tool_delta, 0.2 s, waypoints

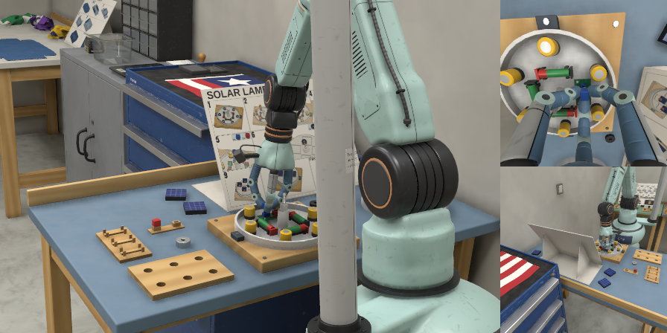R 65 588 1392, -8 100 -4, 2 4 100, 10, tips 0 -12 146, 13 7 145, -9 7 145. Base. Camera 655, 1 34 94, 100 -4 0

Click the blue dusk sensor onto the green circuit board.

R500500501500500500490t501511495i485489491m507498497 B500500500
